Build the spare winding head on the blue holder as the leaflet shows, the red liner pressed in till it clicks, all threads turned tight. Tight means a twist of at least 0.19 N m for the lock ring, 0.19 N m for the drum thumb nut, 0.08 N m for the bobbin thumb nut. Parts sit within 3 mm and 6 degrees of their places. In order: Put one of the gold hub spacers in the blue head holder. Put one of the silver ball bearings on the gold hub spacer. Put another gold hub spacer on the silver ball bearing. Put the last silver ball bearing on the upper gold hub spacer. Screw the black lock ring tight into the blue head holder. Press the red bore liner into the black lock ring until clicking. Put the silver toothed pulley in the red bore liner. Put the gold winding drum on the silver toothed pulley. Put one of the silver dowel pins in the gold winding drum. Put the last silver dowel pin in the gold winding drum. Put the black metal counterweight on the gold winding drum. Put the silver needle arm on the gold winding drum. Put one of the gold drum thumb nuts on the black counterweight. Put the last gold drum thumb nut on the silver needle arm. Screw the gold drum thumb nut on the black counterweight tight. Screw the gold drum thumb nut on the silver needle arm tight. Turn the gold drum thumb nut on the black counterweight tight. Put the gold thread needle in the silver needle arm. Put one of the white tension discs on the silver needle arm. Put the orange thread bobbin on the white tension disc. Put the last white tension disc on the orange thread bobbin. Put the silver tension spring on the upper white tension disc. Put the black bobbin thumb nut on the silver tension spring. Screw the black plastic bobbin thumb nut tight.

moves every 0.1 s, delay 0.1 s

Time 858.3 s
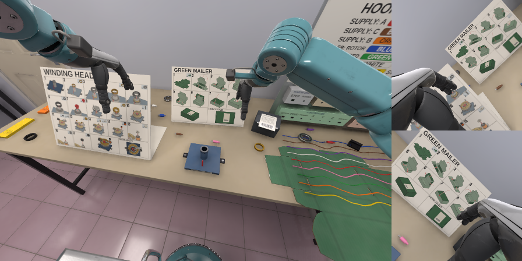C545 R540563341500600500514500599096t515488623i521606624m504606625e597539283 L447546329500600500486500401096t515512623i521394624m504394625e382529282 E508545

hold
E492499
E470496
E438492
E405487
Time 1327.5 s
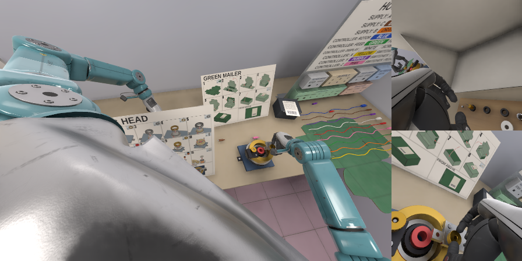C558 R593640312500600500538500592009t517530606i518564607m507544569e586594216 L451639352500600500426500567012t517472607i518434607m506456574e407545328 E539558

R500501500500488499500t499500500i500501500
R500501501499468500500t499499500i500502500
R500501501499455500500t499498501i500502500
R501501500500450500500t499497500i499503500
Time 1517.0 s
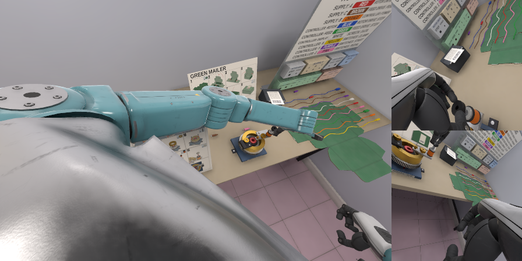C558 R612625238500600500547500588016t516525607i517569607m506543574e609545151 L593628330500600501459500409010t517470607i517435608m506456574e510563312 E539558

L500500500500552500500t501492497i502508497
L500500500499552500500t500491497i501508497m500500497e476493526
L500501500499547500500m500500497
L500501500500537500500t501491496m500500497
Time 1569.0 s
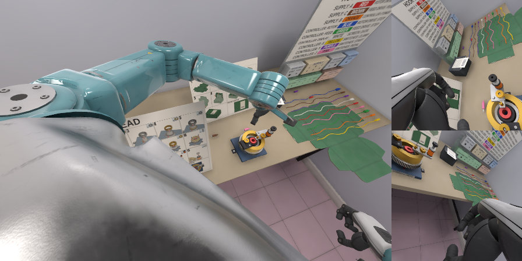C558 R612625238500600500547500588016t516525607i517569607m506543574e609545151 L558599325500600501438501421028t516483607i516423608m506457574e476552340 E539558

L491502497
hold
hold
hold
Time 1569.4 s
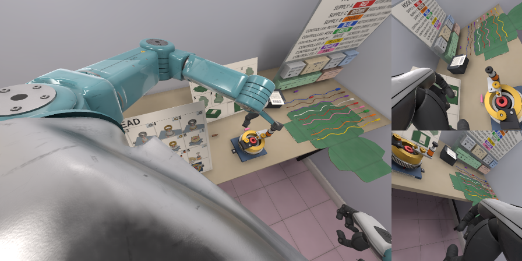C558 R612625238500600500547500588016t516525607i517569607m506543574e609545151 L554600324500600501436501423028t516483607i516423608m506457574e474551341 E539558

hold
hold
hold
hold
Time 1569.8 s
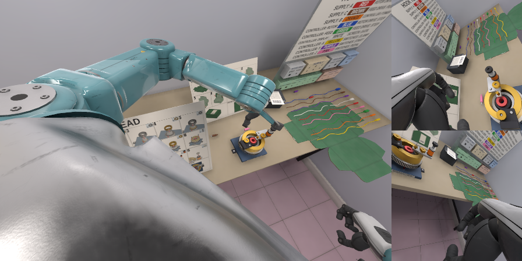C558 R612625238500600500547500588016t516525607i517569607m506543574e609545151 L554600324500600501436500423028t516483607i516423608m506457574e474551341 E539558

hold
hold
hold
hold
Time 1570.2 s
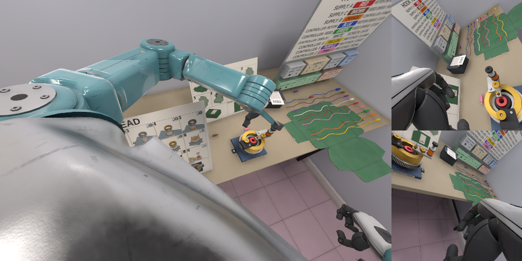C558 R612625238500600500547500588016t516525607i517569607m506543574e609545151 L554600324500600501436500423028t516483607i516423608m506457574e474551341 E539558

done
